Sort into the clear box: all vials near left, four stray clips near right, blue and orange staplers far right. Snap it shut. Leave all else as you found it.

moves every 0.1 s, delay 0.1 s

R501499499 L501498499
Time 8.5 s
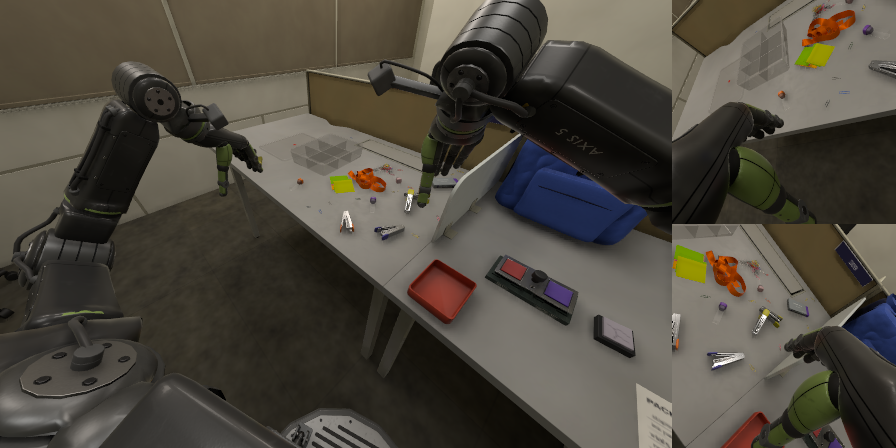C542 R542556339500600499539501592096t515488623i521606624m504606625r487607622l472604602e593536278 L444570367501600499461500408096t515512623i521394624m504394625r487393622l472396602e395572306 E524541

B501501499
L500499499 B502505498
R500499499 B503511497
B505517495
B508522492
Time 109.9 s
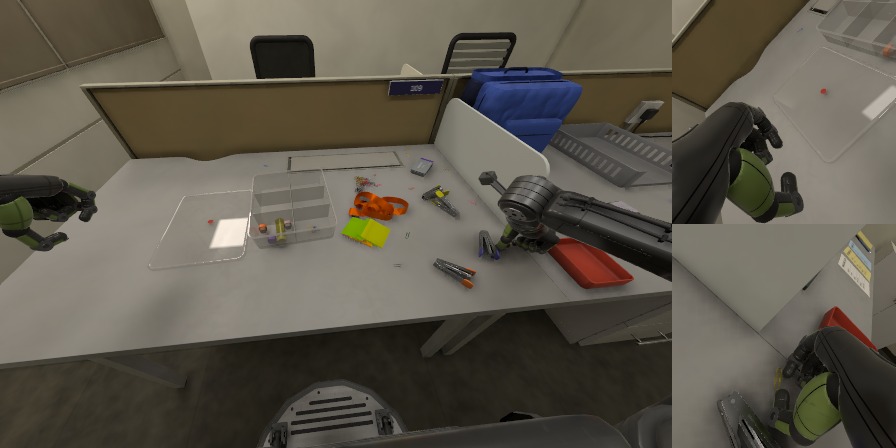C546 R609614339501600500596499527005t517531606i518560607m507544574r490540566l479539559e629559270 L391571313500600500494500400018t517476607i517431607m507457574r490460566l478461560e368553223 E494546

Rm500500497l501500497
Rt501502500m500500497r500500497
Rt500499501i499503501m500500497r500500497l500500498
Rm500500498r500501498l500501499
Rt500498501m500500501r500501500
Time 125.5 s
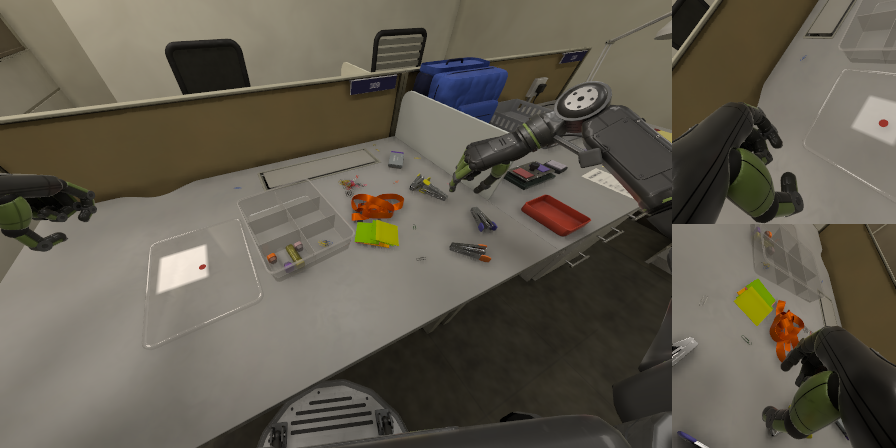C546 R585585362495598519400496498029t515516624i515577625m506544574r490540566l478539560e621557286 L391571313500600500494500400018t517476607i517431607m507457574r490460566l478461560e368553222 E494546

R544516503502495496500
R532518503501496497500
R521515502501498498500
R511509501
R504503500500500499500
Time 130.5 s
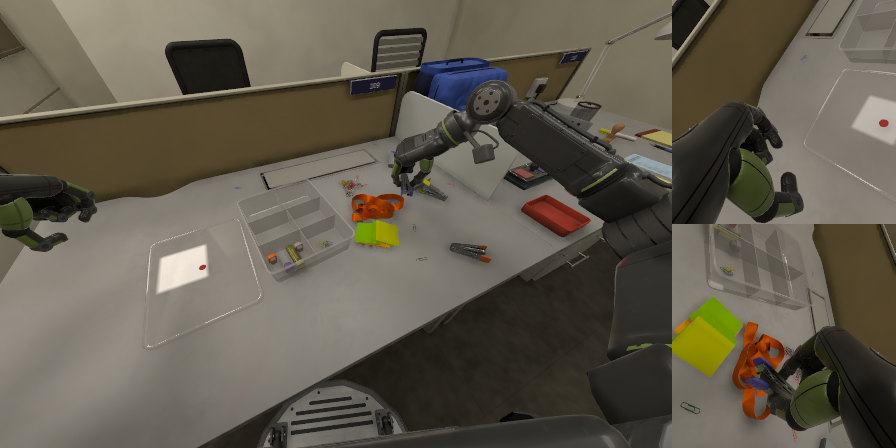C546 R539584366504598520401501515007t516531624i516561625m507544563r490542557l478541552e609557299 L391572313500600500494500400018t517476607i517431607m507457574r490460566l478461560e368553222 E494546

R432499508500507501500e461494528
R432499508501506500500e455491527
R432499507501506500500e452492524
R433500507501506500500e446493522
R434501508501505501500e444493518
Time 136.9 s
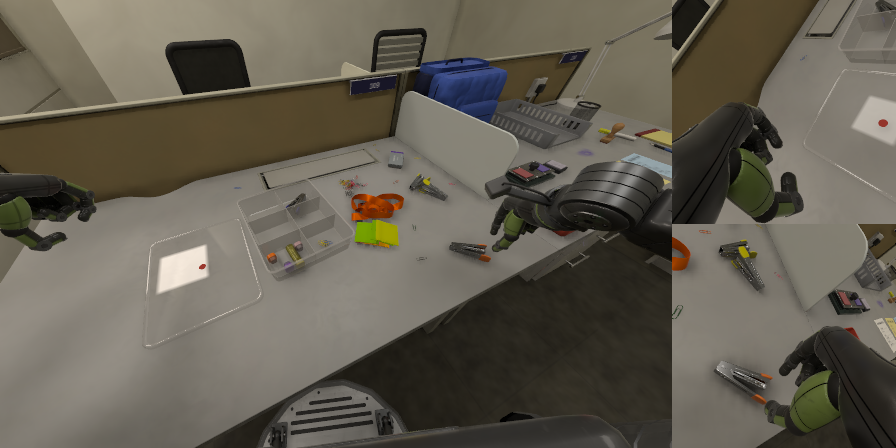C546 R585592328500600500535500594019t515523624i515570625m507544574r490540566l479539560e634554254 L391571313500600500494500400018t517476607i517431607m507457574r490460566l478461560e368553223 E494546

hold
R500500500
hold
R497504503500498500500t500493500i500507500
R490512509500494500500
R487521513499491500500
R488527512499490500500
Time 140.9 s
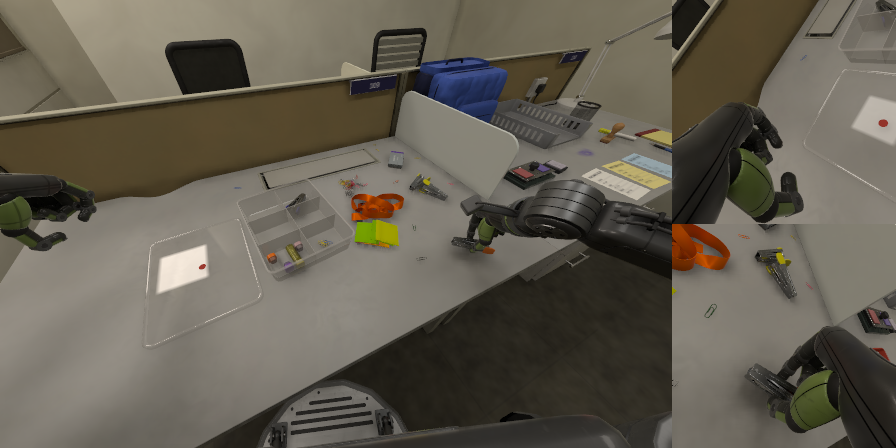C546 R578600334500600500520500598009t515528624i516560625m507544569r490540561l479540555e633555260 L391571313500600500494500400018t517476607i517431607m507457574r490460566l478461560e368553223 E494546

R459466516502498499500t501508498i501492497m500500497r500501497l500501498e482488549
R448479520502498500500t501509498i501491497m500500497l500501498e473488558
R442489522502497500500m500500497
R440495523502497499500t501510498m500501498r499501499l500501499
R441498523502497499500r499501499l500501499
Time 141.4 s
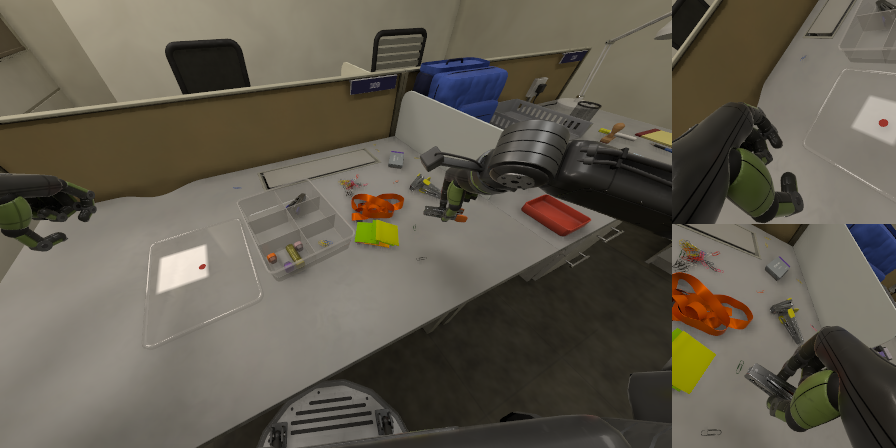C546 R556584342500600503516497599008t515529624i516560625m507544564r491541557l479541552e622549285 L391571313500600500494500400018t517476607i517431607m507457574r490460566l478461560e368553222 E494546

R441500522503497500500
R441500521503496500500
R441499522503496500500t502511497i502489497r500502499e449495535
R441499522503497500500t502512497e447494530
R441499522503497500500i502488496e446496525
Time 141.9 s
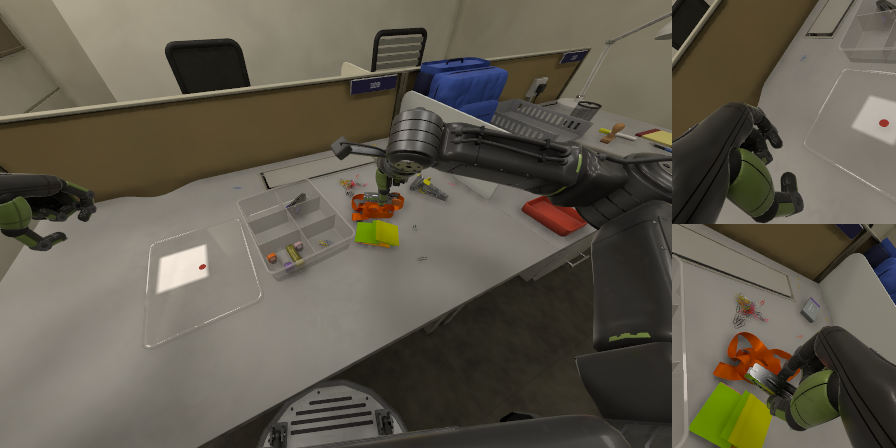C546 R520584355502600507509493599008t515530624i516560625m507545563r490543556l478542551e589546312 L391571313500600500494500400018t517476607i517431607m507457574r490460566l478461560e368553222 E494546

R441499522503497501500e446498520
R442500521503497501500e446498515
R443501521503497500500
R447503520503497500500
R454505518503498501500
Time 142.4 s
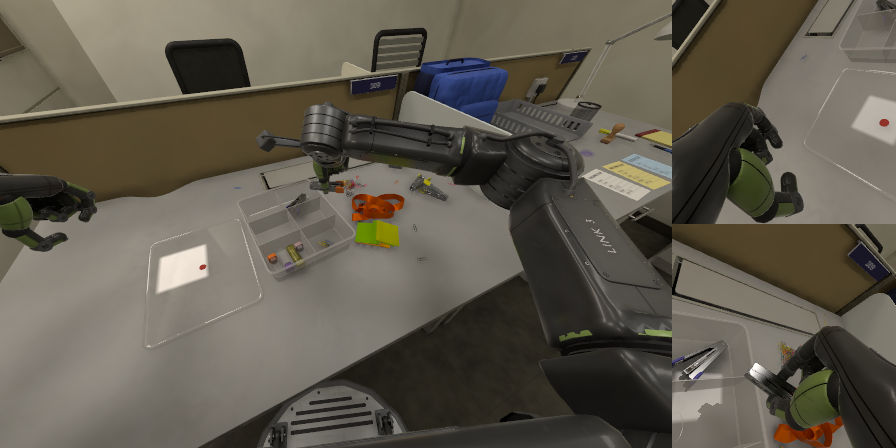C546 R491585365501599511504489599008t516530624i516560625m507545563r490543556l478542551e565546319 L391572313500600500494500400018t517476607i517431607m507457574r490460566l478461560e368553222 E494546

R464508514
R474510510502499501500
R485507507
R495502503
hold
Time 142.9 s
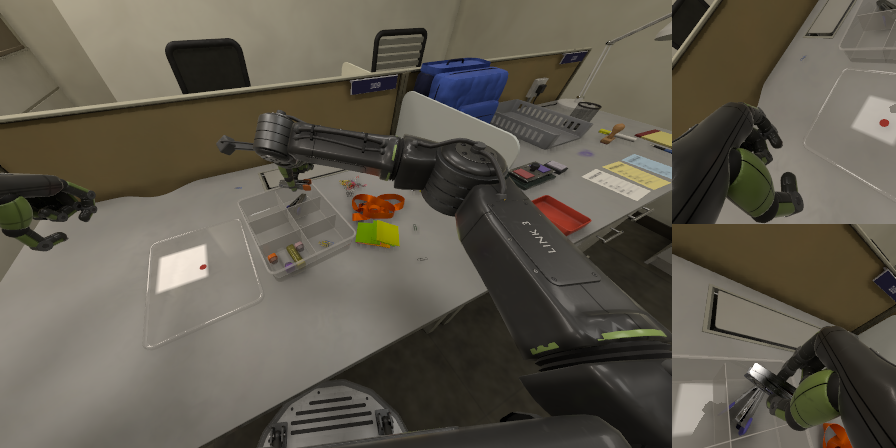C547 R472589372501599514502486599008t516530624i516560625m507545563r490543556l478542551e546549319 L391572313500600500494500400018t517476607i517431607m507457574r490460566l478461560e368553222 E494546

hold
hold
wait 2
R502498499
hold
hold
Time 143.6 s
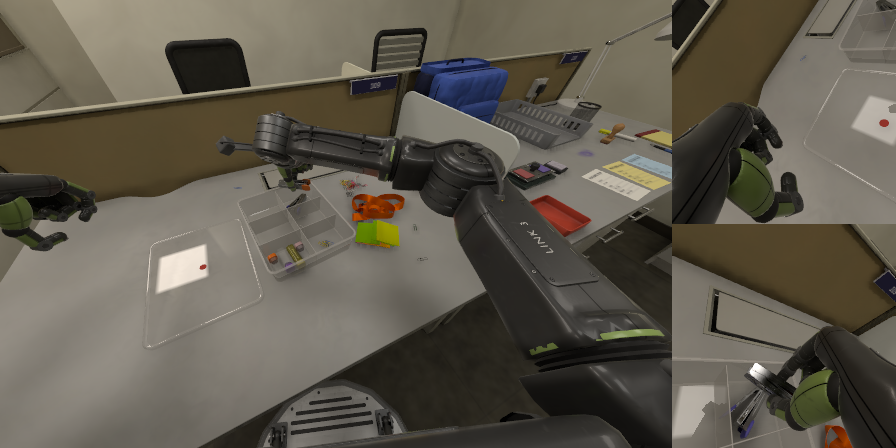C546 R472589372500599514502486599008t516530624i516560625m507545563r490543556l478542551e546549319 L391572313500600500494500400018t517476607i517431607m507457574r490460566l478461560e368553222 E494546

R501499499
hold
R501501499
R501512499e500503500
R501524500500499500500
R501526500
R501521500500499500500
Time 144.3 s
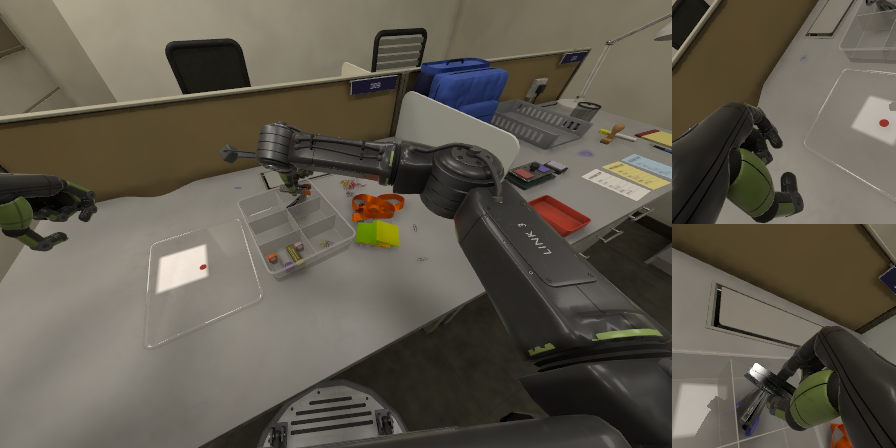C546 R472597373500599514501486599008t516530624i516560625m507545563r490543556l478542551e547553320 L391572313500600500494500400018t517476607i517431607m507457574r490460566l478461560e368553222 E494546

R501512499
hold
hold
hold
Rt501507498i501494498
Rt501500500i500499500
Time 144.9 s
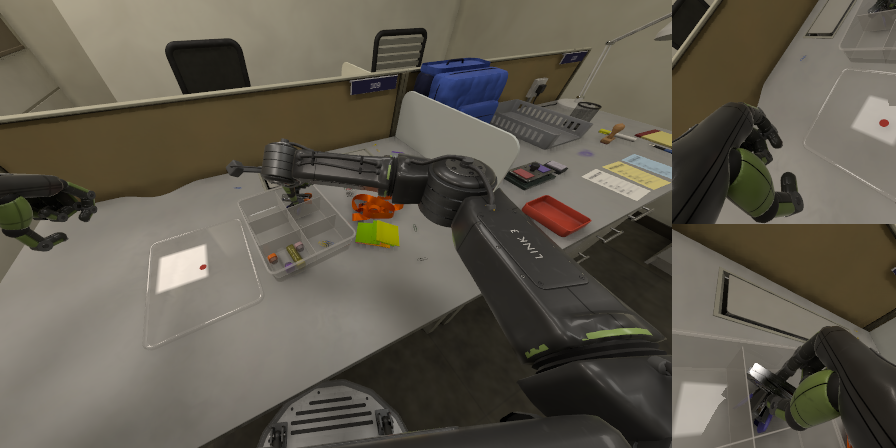C546 R472601373500599514500486599008t516530624i516560625m507545563r490543556l478542551e547555320 L391572313500600500494500400018t517476607i517431607m507457574r490460566l478461560e368553222 E494546

Rt500498500i500502500
Rt500496500i500504500
Rt500494500i500508500m500500502r500499502l500499501
Rt500494499i500508499m500501504r500500504l501497503
Rt499497500m499498508r500499504l501498505
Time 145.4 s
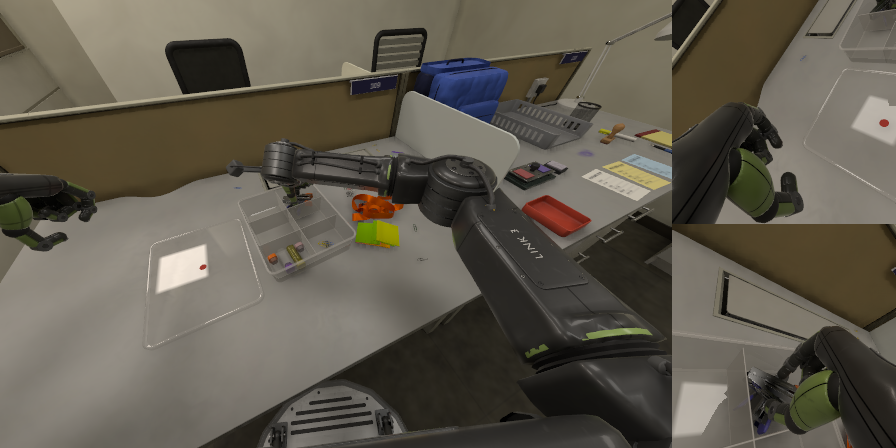C546 R472601373500599514500486599020t516522624i516569625m507545565r490543558l478540552e547555320 L391572313500600500494500400018t517476607i517431607m507457574r490460566l478461560e368553222 E494546

Rt499501500i499502500m499498508r500497504l500499503
R501490499m499499506r500497504l500500502
R501475499t500502500m500500502r500499504l500500502
R501463499m500500502r500501503
R501459499i500499500r500500502l501500502e498477498
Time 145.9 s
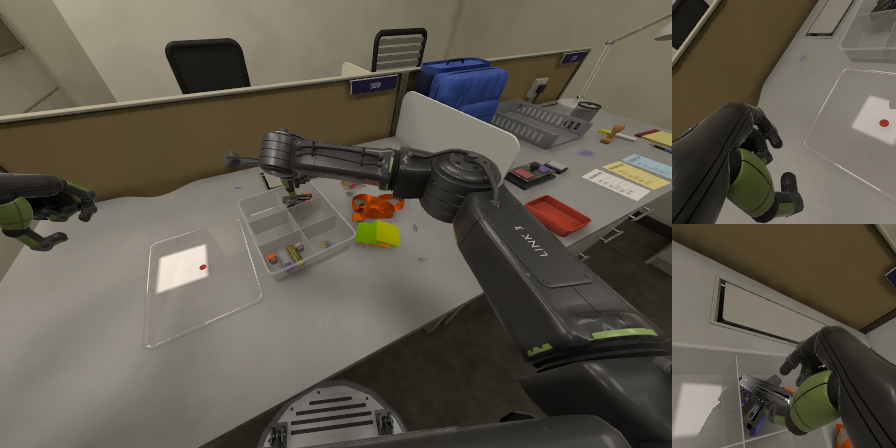C547 R472595373500599514500486599019t515523624i515572625m506543573r490540564l478539557e547553319 L391572313500600500494500400018t517476607i517431607m507457574r490460566l478461560e368553222 E494546

R500467499r500500502
R500483499i500499500l500500502
Rl500500502
hold
hold
Rt500499500i500501500
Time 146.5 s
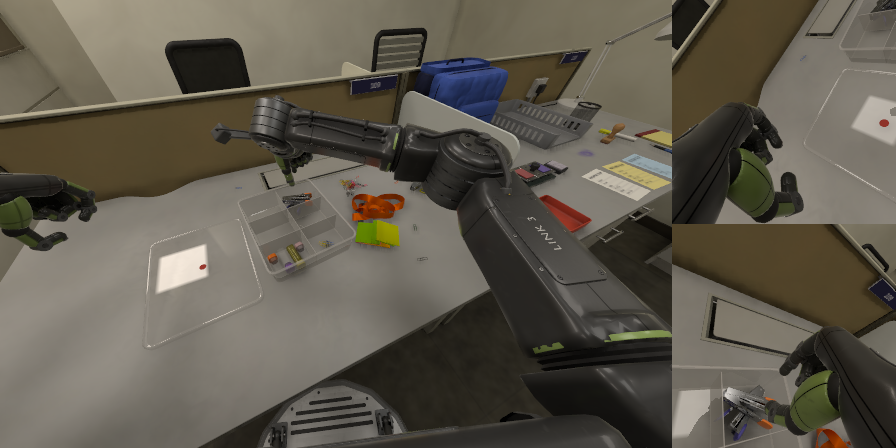C547 R472584373500599514500486599019t515523624i515571626m506543574r490540566l479539560e546545319 L391571313500600500494500400018t517476607i517431607m507457574r490460566l478461560e368553222 E494546

Rt500492502i500510502
Rt500479502i500522501
Rt500471499i500529498
Rt500474497i500524496
hold
hold
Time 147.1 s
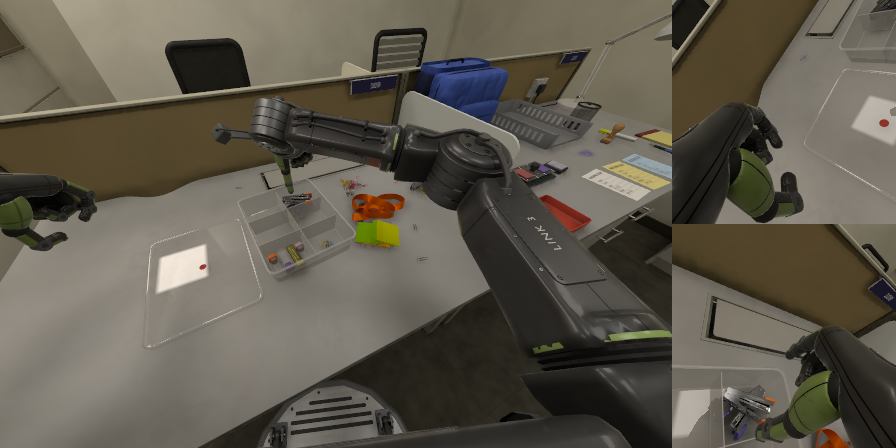C546 R472584373500599514500486599061t515495625i515601625m506543574r490540566l479539560e546545319 L391571313500600500494500400018t517476607i517431607m507457574r490460566l478461560e368553222 E494546

hold
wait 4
R501499497500499500500i500498501 L502500501500501500500t500501499i500499500
R496499485500494500500t500511501i500483499 L505504511500505500500t499505499i499495500
R491500471499488499500i500482498 L509509522500511500500
R486501459499480498500t500513500i500486495 L513513532500518500500t500503500
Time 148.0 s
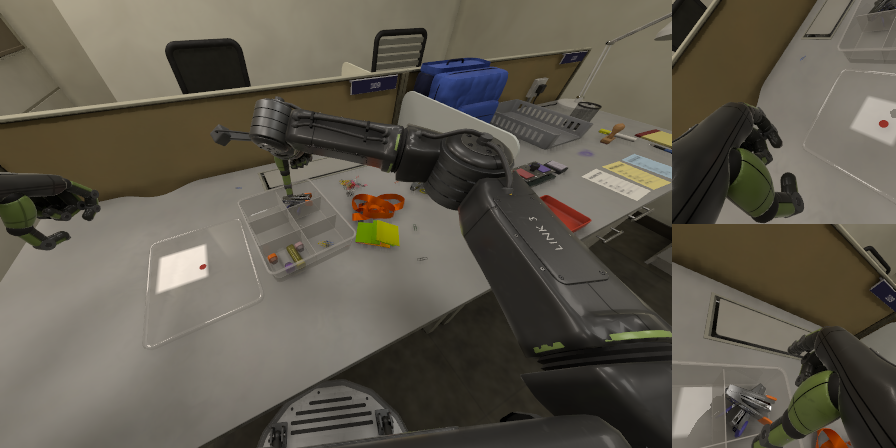C546 R471584370500599514497486599066t515491624i515600625m506543574r490540566l479539560e547546319 L392573315501600500491500400020t517477606i517429608m507457574r490460566l478461560e368553224 E494546

R484501451499474497500t500510496i501487484e511500501 L514517538500525500500
R484501450498470497500t500511489i501489486e513497500 L515517540501529500500
R484500452498468497500t501512484i501491490 L514517538501530500500
R485500455499468497500t501510486i501498497 L514519536501531500500
R486500457500468497500t500504496i501498499 L514521536501531500500e515502547
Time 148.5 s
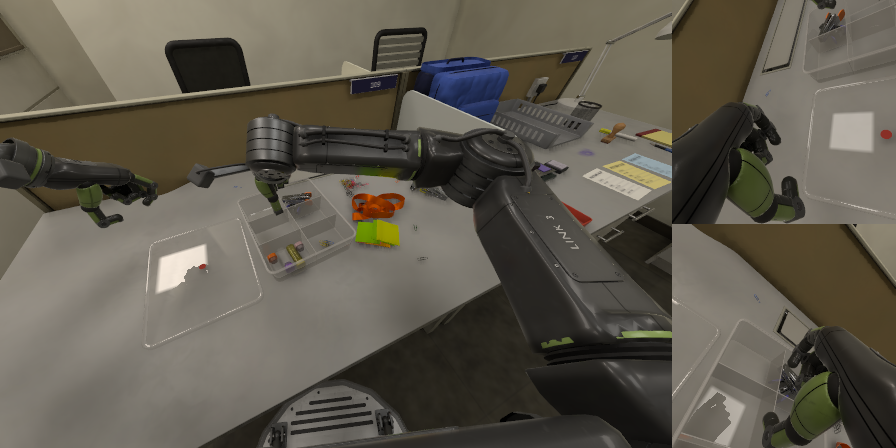C547 R463584345499599512450489586033t516512614i516576608m506543574r490540566l479539560e553545319 L398581335500600499448499415025t517481606i516426608m507457574r490460566l478461560e370552245 E494546

R487501459500468496500t500509498i502491497m500500498r500500498l500500498 L512525533501528501500
R487500460500467497500t501503498i500499500m500501500r500499500l501500500 L511526529501524501500
R486501459500467497500t500505497i500495499m500500499r500500499l500500499 L509525522501518500500
R487501459501468497500t500498499i499505502m500500501r500500501l500500501 L506519516501511500500
R486501458501468497500 L503509507501505501500
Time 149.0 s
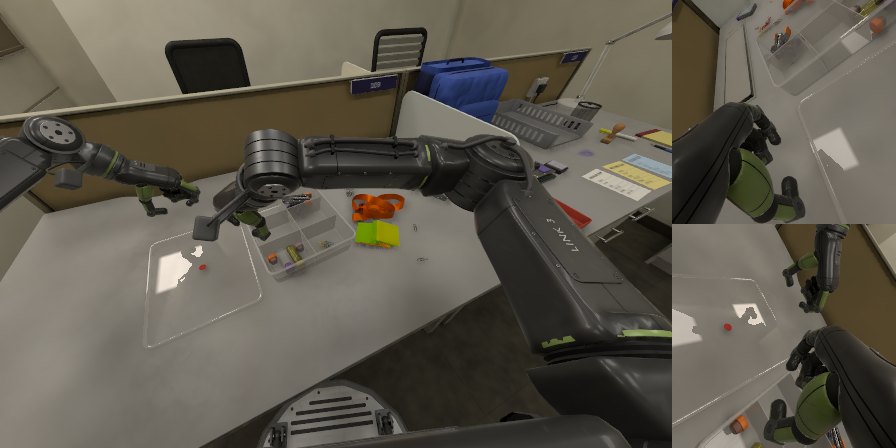C547 R455586323498599512409493542021t516521607i517571607m506544573r490540565l479539559e554547319 L404596352500600499414500449025t517481606i516426608m507457574r490460566l478461560e379556268 E494546

R486502457501468498500t500498500i499504501
R485504454502468498500 L501498499
R486508454503468498500e478505498 L501498500500500500500
R486516456503470499500
R487523460502474499500e478510497
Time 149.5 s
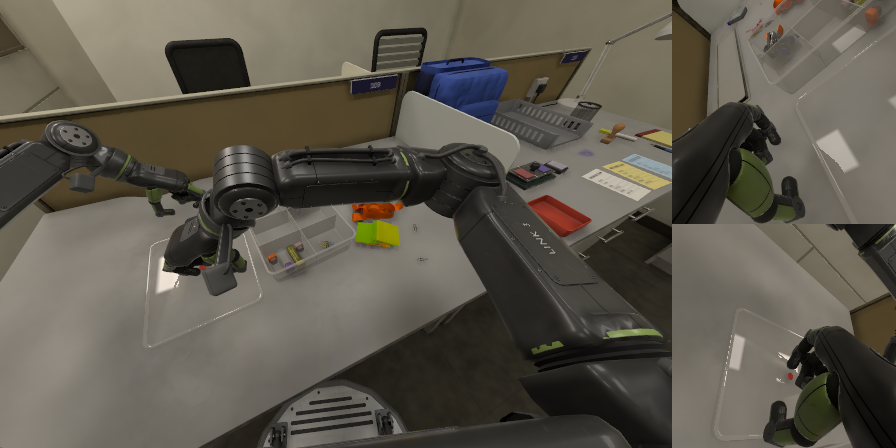C547 R447589297494599515403498477024t516519606i516574608m506543574r490540566l478539560e543551319 L405599354500600500412500453025t517481606i516426608m507457574r490460566l478461560e381557272 E494546

R491524469501481499500e483503497
R494520480501487500500e489503498
R498512490e495504499
L501498499
hold
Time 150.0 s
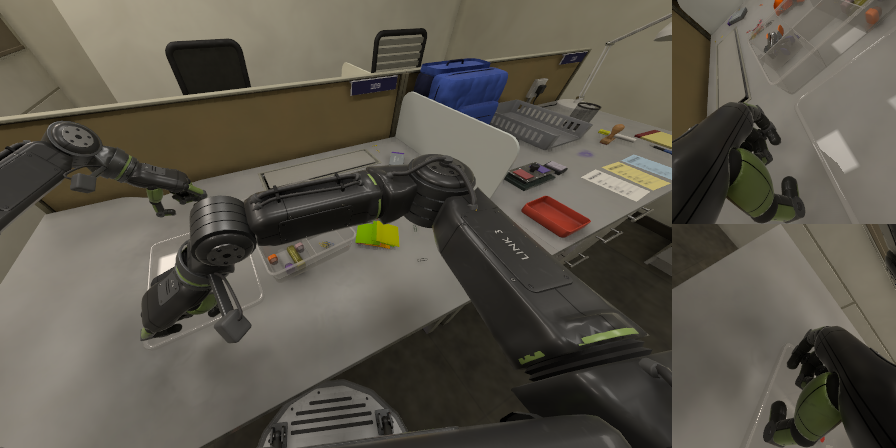C547 R443599285491598515412499453024t516519606i516574608m506543574r490540566l478539560e538553318 L405599354500600500412500453025t517481606i516426608m507457574r490460566l478461560e381557272 E494546

hold
hold
hold
R504510502500499500500 L504509499
R507520504 L506520499
R506526504 L506526500500499500500
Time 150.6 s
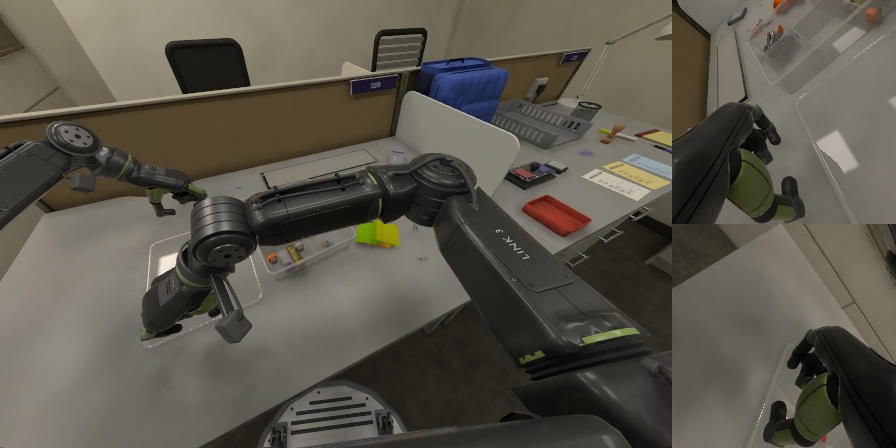C546 R443600286491598515412499453024t516519606i516574608m506543574r490540566l478539560e539554318 L405600354500600500412500453025t517481606i516426608m507457574r490460566l478461560e381558272 E494546

R504527502 L504526500
R502522500 L502521499
R501515499500499500500 L501514499
R501507499 L501506499
hold
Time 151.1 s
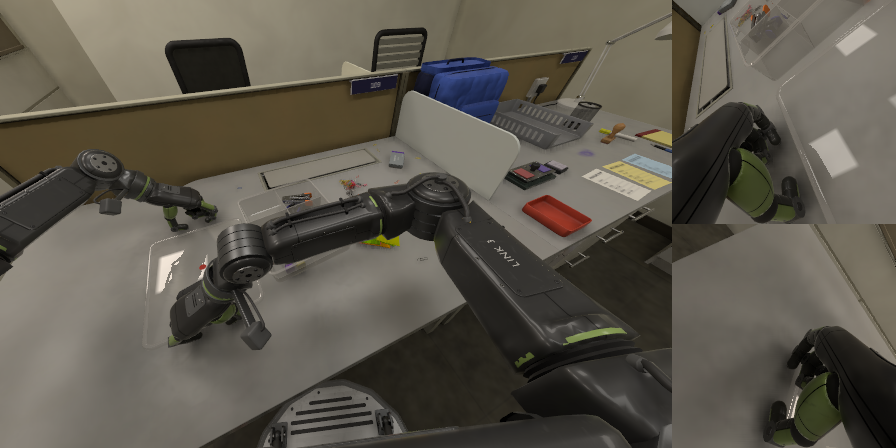C547 R444613287490598514412499452024t516519606i517574607m506543574r490540566l478539560e540562318 L407613354500600500412500452025t517481606i516426607m507457574r490460566l478461560e381563271 E494546

R502503499i500501501
Li500499501
R501503500 L501501498
R499502504500500500500i500502502 L503501494500500500500
R497500508 L505501490500500499500e494497490
R497500508 L505501491
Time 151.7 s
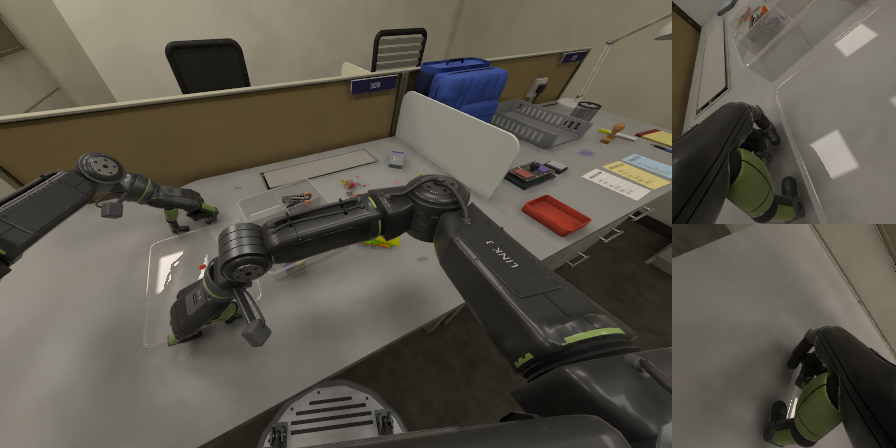C546 R443613288490598514412498452024t516520606i517574607m506543574r490540566l478539560e540562318 L408613353501600500412501452024t517480606i516426607m507457574r490460566l478461560e380563270 E494546

R498501506i499502502 L504501493i500498501
R498501506t499500500 L504501493
R498501507 L505501492
R498501507i498502502
L505502493t503501501i500500501
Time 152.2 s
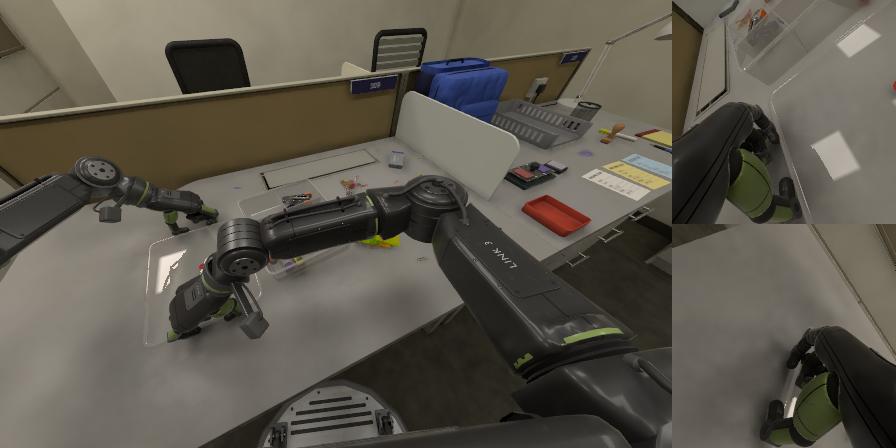C547 R443613289490599514413498451025t519519606i518574607m506543574r490540566l478539560e539562318 L408613351501600501413502451025t514480606i516424608m507457574r490460566l478461560e379562267 E494546

Rt495501500i497503502 Lt504502501
Lt505502501
R499500507 L504501493i500501500
R499495507i496503502 L504496494t506501501
R500487506i496503502 L503488495
R500477506t494500500i496503501 L504478495t507502500
R500469507e500482501 L504471495t507502500
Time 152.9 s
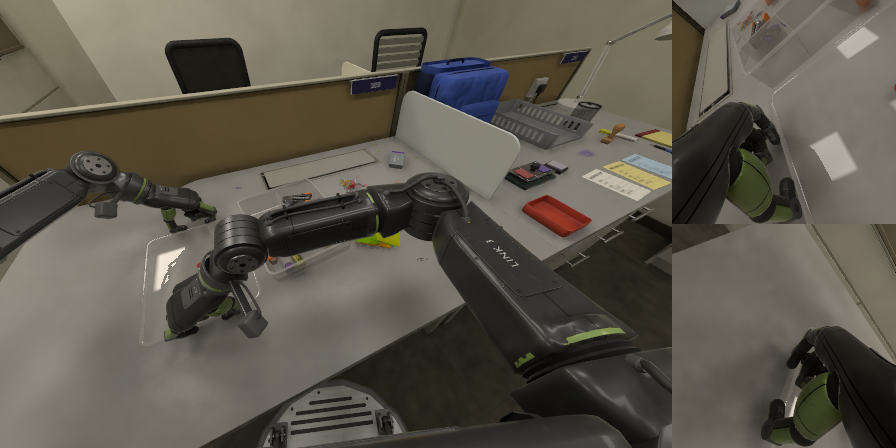C547 R443610289490599514413498451024t518520606i516575609m506543574r490540566l478539560e540561318 L408610351501600501413501451025t514480607i516425608m507457574r490460566l478461560e379562267 E494546

R500463507i497502500e499478501 L504465494500501501500t508502500
R502459508t495499500 L506462496t508501500
R512463514e514476502 L516465501i500501499
R523469522500500500500t495499500i498501500e525481503 L527471508499500500500t508501500
R532481528e532492503 L535483514
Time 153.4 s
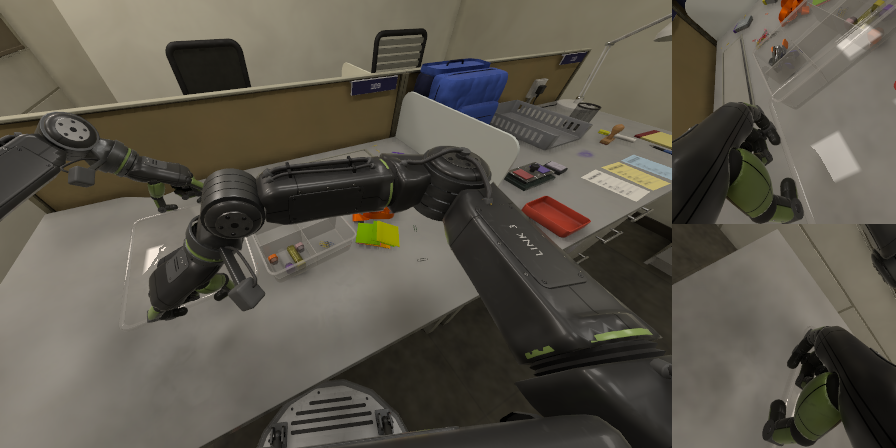C546 R447592291490599514413498450024t517520606i516575608m506543574r490540566l478539560e542551319 L412592353501600501413501451025t515481606i516426608m507457574r490460566l478461560e380556270 E494546

R536491531t495498500 L540493517500499500500
R538496531501501501500 L542497518t508500500
R538498531501500501500 L542498518500500500500e521496524
R538498531500500500500i497501500 L542499518500500500500t507500500i500501498e522495523
R538498530 L542499518500499500500
